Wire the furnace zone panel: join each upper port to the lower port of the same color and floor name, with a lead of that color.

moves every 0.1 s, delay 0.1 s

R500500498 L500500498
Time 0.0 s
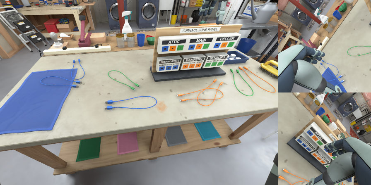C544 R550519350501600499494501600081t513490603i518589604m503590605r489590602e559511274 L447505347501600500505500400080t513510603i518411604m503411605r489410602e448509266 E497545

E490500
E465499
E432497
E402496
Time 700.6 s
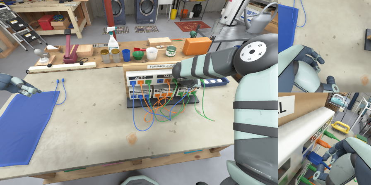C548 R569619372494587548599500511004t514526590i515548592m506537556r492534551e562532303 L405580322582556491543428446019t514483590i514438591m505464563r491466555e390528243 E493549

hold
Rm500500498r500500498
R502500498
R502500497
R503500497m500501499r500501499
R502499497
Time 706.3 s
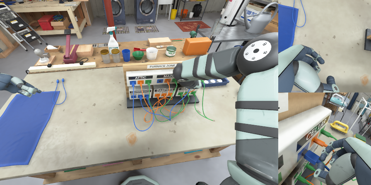C548 R570619370495587548599500511000t515530591i517544592m506537558r492534552e563531302 L405580322582556491544428446019t514483590i514438591m505464563r491466555e390528243 E493549

Rt502511494i502490494
Rm500501498
R500499502t502512493i503489493r500501499
R500499505500500501500t502513493
R499499507501503501500i503488492m500500499r500500498
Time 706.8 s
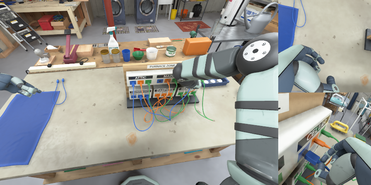C548 R570619371495588548599500511000t514530591i516544592m506537555r492535549e563531302 L405580322582556491544428446019t514483590i514438591m505464563r491466555e390528243 E493549

R498500506500505500500t503514492r500500499
R498500506500506500500t503515491i503487491
R498500507501507500500
R498500508501507500500t503516490i503486490m499500501r500500501
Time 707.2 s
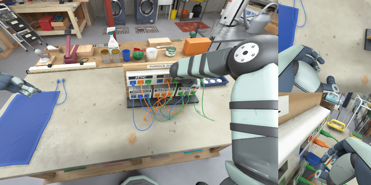C548 R569619372498588548600500503000t513530591i516544592m506537555r492536548e560533305 L405580323582556491544428446019t514483590i514438591m505464563r491466555e390528245 E493549

R498500508501506501500t504517490i503485490
R498500508501505501500t504517489i503485489
R498500509t504518489i503484489
R497501509501501500500t504518488i503484488
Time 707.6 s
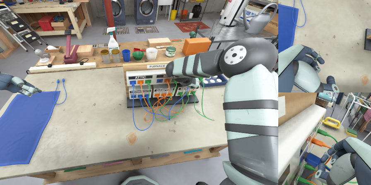C548 R569619373502588548600500494000t513530591i516544592m505537556r492536549e557535307 L405580323582556491544428446019t514483590i514438591m505464563r491466555e390528246 E493549

Rt505519488i504483487
R497500509
Rt505520487i504482486
R498499510
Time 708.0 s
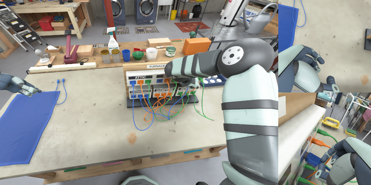C548 R569619373503588548600500494000t513530591i516544592m505537556r492536549e556535307 L405580323582557491544428446019t514483590i514438591m505464563r491466555e390528246 E493549

R499499510t505521486i505481485
hold
Rt505522485i505480484m500500499
hold
Rt505523484i505480483r500500499
hold
R500499510500498501500t506524482i506479481
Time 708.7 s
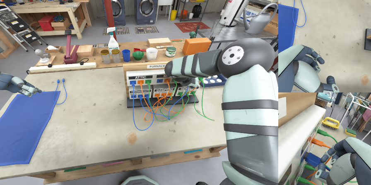C548 R569618373503588548600500494000t512530591i516544592m505537555r492536549e556535307 L405580323582556491544428446019t514483590i514438591m505464563r491466555e390528246 E493549

R502499510499497500500
R503499510499496500500
R503498510500496500500t506525481i506478480m500500499
R503498510500496500500
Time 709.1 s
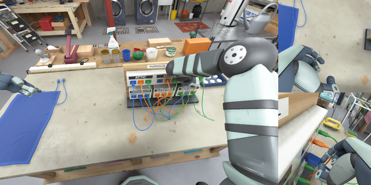C548 R569618373501589546600500497000t512530591i516544592m505537555r492535548e557534307 L405580323582556491543428446019t514483590i514438591m505464563r491466555e390528246 E493549

R503498509499497500500t506526479i506477478
R503499508499498501500
R502499507500498501500t507526478i506476477r500501499
R501500507501500500500
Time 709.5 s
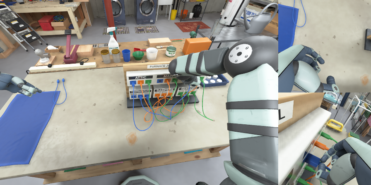C548 R570617374499590544600500502000t512530592i516544592m505537554r492535548e559533305 L405580323582556491543428446019t514483590i514438591m505464563r491466555e390528245 E493549

Rt507527477i507476476m500500499
R501500507502501500500
hold
R501500507
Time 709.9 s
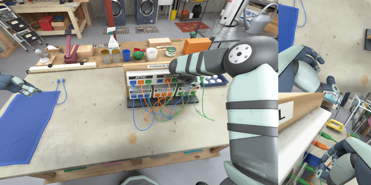C548 R570617374499589545600500502000t512530592i516544592m505537553r492536547e559534306 L405580323582556491543428446019t514483590i514438591m505464563r491466555e390528245 E493549

hold
L501500501
R501500505 L495502501500500501500
R501500504 L488504501499500503500
R501500502 L478508500498499505500
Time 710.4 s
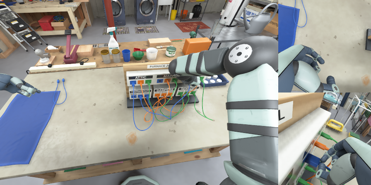C548 R570617374499589545600500502000t512530592i516544592m505537553r492536547e558534306 L403581323581557491544429446019t514483590i514438591m505464563r491466555e390528245 E493549

R502500500t505522483i505479482 L469511498498498507500
Rt502509495i502492495 L462516496498497508500
Rt500499500i500501500 L457521493498496510500
R501499498 L457525490498494510500
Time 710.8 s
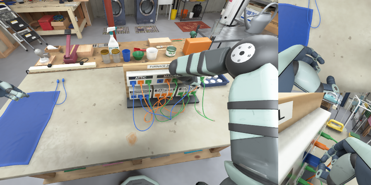C548 R570617373499589545600500502000t512530592i516544592m505537553r492536547e559533304 L388587321575565492554432450019t514483590i514438591m505464563r491466555e392527247 E493549

R502497495t500499500 L459528488498492510500
R503494489t500498500i500502500 L460529486499491511500
R503490482t501497500i499505500m500499504r500499503 L460529483499491511500
R503487473t502495499i499508499m500499506r500498505 L461528481499491511500
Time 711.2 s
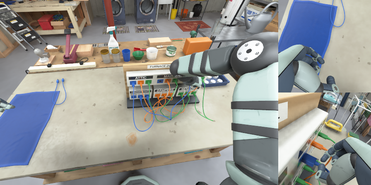C549 R570616370499589545600500501000t512529592i516545592m505537553r492536547e560531302 L371599316566575497567439458019t514483590i514438591m505464563r491466555e389530246 E493549

R504486467t502493499i499510499m500500507r500498506 L461527481499492512500
R505487461i499507500m500500504 L461526481498493512500
R505488458499500501500t500497500m500500503r500499503 L462526480498493512500
R505489463499498502500m500500502 L461525479499493513500
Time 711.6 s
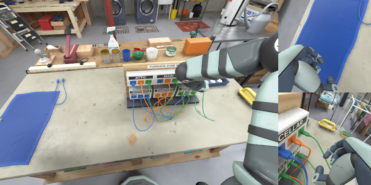C548 R572610355499589546600500501012t514522591i514556592m505536560r492534554e565523295 L350614308551586503583452470019t514483590i514438591m505464563r491466555e385536244 E493549

R503490472498495504500t500499500i500502500 L461524478499494514500
R502489487497492506500t500495500i500505500r500500501 L461523477498495514500
R501488501496490508500m500500501 L461523476497494514500
R500488512495488510500 L462525477498493514500
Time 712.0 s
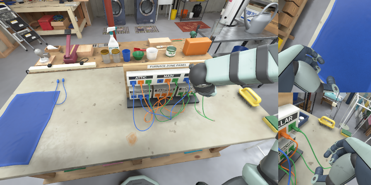C548 R572605346489590542599507511016t514519591i514559592m505536562r492533555e575517285 L332625298532595504593469480019t514483590i514438591m505464563r491466555e382541243 E493549

R500487518495487511500 L464527478498493513500
R500487516496486511500 L465529476497492512500
R499487513496486511500 L466529476497491512500
R500487508495486511500 L470526479498492511500
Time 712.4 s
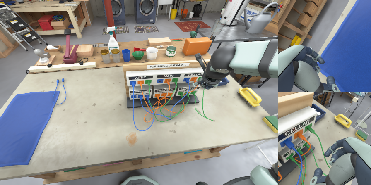C548 R571599352467589531593524529019t514517591i514561592m505536562r492534556e586518278 L314638288513599502599487492019t514483590i514438591m505464563r491466555e378549244 E493549

R501487504495486511500 L475522483499493509500
R501487502496485511500 L483516487499495507500
R501487502496485511500 L490509491499497505500
R501487500495486511500 L496503496
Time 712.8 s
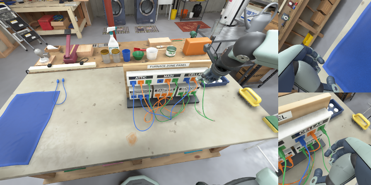C548 R570593354447584515579541546019t514517591i514561592m505536562r492534556e595521273 L304647281501600500600499502019t514483590i514438591m505464563r491466555e377559247 E493549

R501487498495486511500 L500500498500499500500
R501488494495486511500
R501488490495486511500
R501487486496486511500
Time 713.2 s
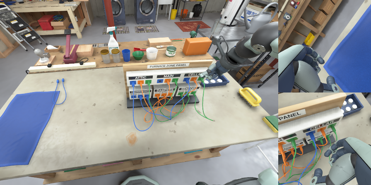C548 R569588352433574495559557557019t514517591i514561592m505536562r492534556e599524272 L303648280500600500600500503019t514483590i514438591m505464563r491466555e376560248 E493549

R502488483496486511500
R502489484496488510500
R501491486496490508500
R501494490497492506500
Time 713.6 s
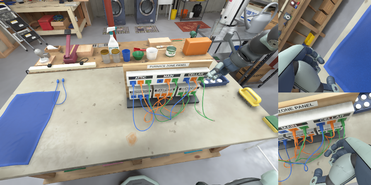C548 R569582345425562477538568562019t514517591i514561592m505536562r492534556e602526270 L303648280500600500600500503019t514483590i514438591m505464563r491466555e376560248 E493549

R501496493498495504500
R501498496499498502500
L501499499
hold
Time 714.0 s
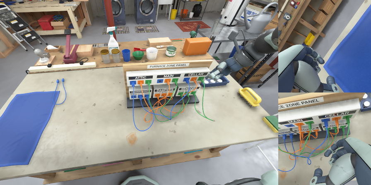C548 R569580343424558471530572563019t514517591i514561592m505536562r492534556e602526270 L303648280500600500600500503019t514483590i514438591m505464563r491466555e376560248 E493549

hold
hold
hold
L501498499
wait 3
B500500497
B500500486
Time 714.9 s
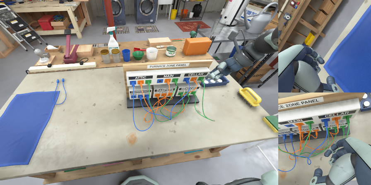C548 R569581343424558471530572563019t514517591i514561592m505536562r492534556e602526270 L303648280500600500600500503019t514483590i514438591m505464563r491466555e376560248 E493549

B500500472
L501498500 B500500458
B500500447
B500500437
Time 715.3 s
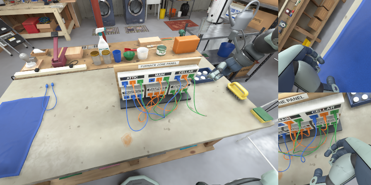C548 R569580343424558471530572563019t514517591i514561592m505536562r492534556e601526272 L303648280500600500600500503019t514483590i514438591m505464563r491466555e376560246 E493549

B500500432
B500500429
B500500430
B500500432
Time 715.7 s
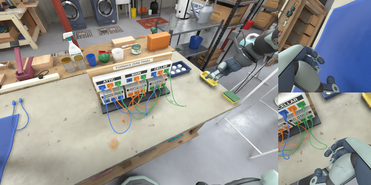C548 R569581343424558471530572563019t514517591i514561592m505536562r492534556e600526272 L302648280500600500600500503019t514483590i514438591m505464563r491466555e376561245 E493549

B500500440
B500500450
B500500461
B500500474
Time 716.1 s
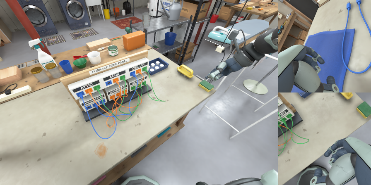C548 R569581343424558471530572563019t514517591i514561592m505536562r492534556e601526271 L302648280500600500600500503019t514483590i514438591m505464563r491466555e376561247 E493549

B500500489
hold
hold
L501499499
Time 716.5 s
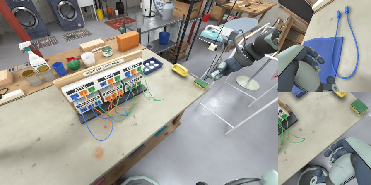C548 R569581343424558471530572563019t514517591i514561592m505536562r492534556e602526270 L302648280500600500600500503019t514483590i514438591m505464563r491466555e376561249 E493549

hold
hold
E501500
E516500
E545500
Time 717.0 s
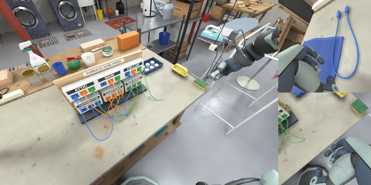C548 R569581343424558471530572563019t514517591i514561592m505536562r492534556e602526270 L303648281500600500600500503019t514483590i514438591m505464563r491466555e376560249 E493549

E578500
E604500
E613500
E602500
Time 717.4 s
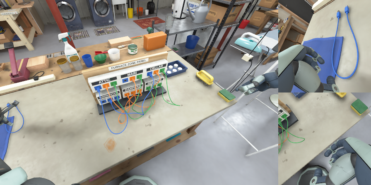C548 R597581320419558493546572552019t514517591i514561592m505536562r492534556e608526240 L323648332500600500597500476019t514483590i514438591m505464563r491466555e386560282 E509549

E573500
hold
hold
hold
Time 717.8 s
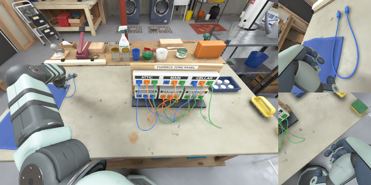C548 R622581279421558522562572532019t514517591i514561592m505536562r492534556e604526201 L371648389500600500582500443019t514483590i514438591m505464563r491466555e411560319 E530549

hold
hold
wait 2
L501508499t500497500i500503500
L502517499t501495500i501505500
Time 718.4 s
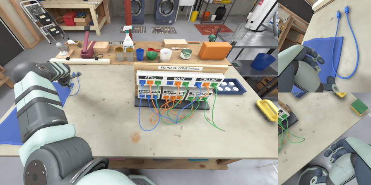C548 R623581277422558524562572531019t514517591i514561592m505536562r492534556e604526199 L374648391500600500581500441019t514483590i514438591m505464563r491466555e413560321 E531549

L502520499t500498500i500501500
L502519500t501493498i501506498m500500499r500500499
L503519500t500502500i500501500m500499500r500500501
L502519499t500500501i500501500
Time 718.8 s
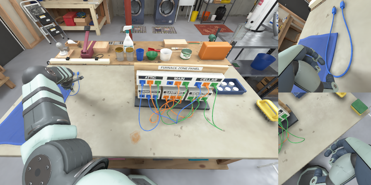C548 R623581277422558524562572531019t514517591i514561592m505536562r492534556e604526199 L375656391500600500581500441013t514479590i514442591m505464562r491466555e415566323 E531549

L502520499500501500500t500495499i501507498m500500499r500500499
L502518500t500501500i500500501m500501500r500499500
L502510499t500501500m500500501r500499500
L501503498m500500501r500500501
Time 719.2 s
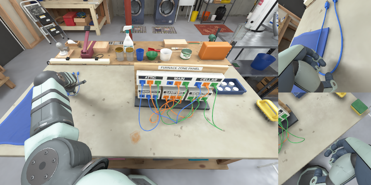C548 R623581277422558524562572531019t514517591i514561592m505536562r492534556e604526199 L376665392500600499580500441008t514476590i515447590m505464562r491466555e418573325 E531549

hold
hold
hold
hold
L500500499
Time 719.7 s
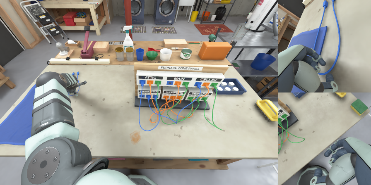C548 R623581277422558524562572531019t514517591i514561592m505536562r492534556e604526199 L376666392500600499580500441012t514478590i514443592m505464563r491466556e418574326 E531549

L500501499501500500500
L500503499
L500504499
L501503499
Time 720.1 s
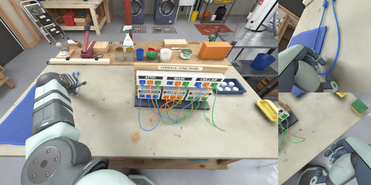C548 R623581277422558524562572531019t514517591i514561592m505536562r492534556e604526199 L376667392500600500580500441012t514478590i514443592m505464563r491466556e418575326 E531549

L501503499
L501504499
L500499499
L501498498
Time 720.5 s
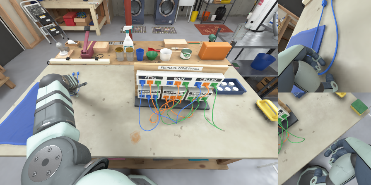C548 R623581277422558524562572531019t514517591i514561592m505536562r492534556e604526199 L375668392499600501580501441012t514478590i514443591m505464563r491466556e419577326 E531549

hold
L500499499
hold
hold
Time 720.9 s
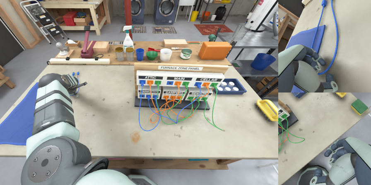C548 R623581277422558524562572531019t514517591i514561592m505536562r492534556e604526199 L376668392500600500580500441012t514478590i514443592m505464563r491466556e419576326 E531549

Lt500499500i500502500
Lt501495500i501505500
hold
Lt500496500i500505500
Lt500498500i500505500
Li501505500
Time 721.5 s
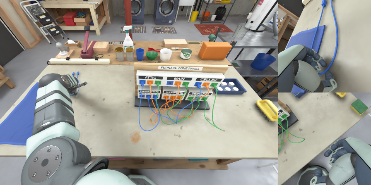C548 R623581277422558524562572531019t514517591i514561592m505536562r492534556e604526199 L376668392500600500580500441005t515474590i515448592m505464563r491466556e419576326 E531549

Lt500498500i501505500
Lt500498500i501505500
Lt500497500i500505500
Lt500496500i500505499
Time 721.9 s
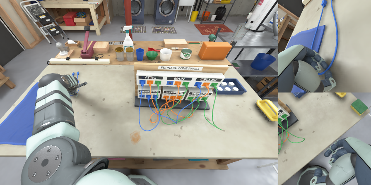C548 R623581277422558524562572531019t514517591i514561592m505536562r492534556e604526199 L376668392500600500580500441000t515472591i516454592m505464563r491466556e419576326 E531549

Lt500496500i501505499
L500500498t500495500i501505499
Li501504498
Lt500497498i500503498r500500499
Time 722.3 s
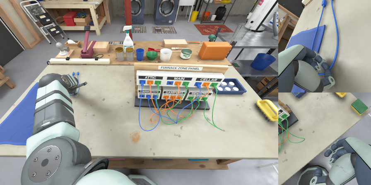C548 R623581277422558524562572531019t514517591i514561592m505536562r492534556e604526199 L376668392500600500580500441000t515469591i517457592m505464563r491466556e419576326 E531549

Lt500495497i500506496m500500498r500500498
Lt501492495i501508494m500500497r500500497
L500501498
Lm500500497r500500498
Lm500500497r500500498
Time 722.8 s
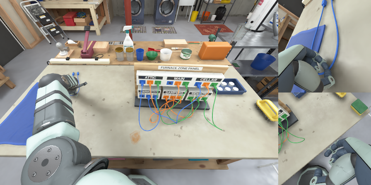C548 R623581277422558524562572531019t514517591i514561592m505536562r492534556e604526199 L376668392500600500580500441000t515469591i517457592m505464560r492466553e419576326 E531549

L501500499r500500498
Lm500500497r500500498
Lr500500498
Lm500500497r500500498
Lr500499498
Lm500499498r500499498
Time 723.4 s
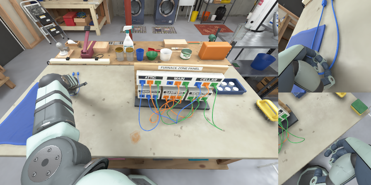C548 R623581277422558524562572531019t514517591i514561592m505536562r492534556e604526199 L376668392500600500580500441000t515469591i517457592m505464555r492466549e419576326 E531549

L500499499
L500497499m500499499r500499499
L500494499r500499499
L500492499
L501492498
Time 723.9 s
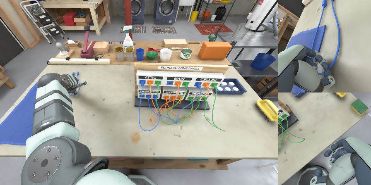C548 R623581277422558524562572531019t514517591i514561592m505536562r492534556e604526199 L376667392500600500580500441000t515469591i517457592m505462553r491464547e419575326 E531549

L503494497
L506497496500499500500
L511498494500498500500
L517498492500498500500
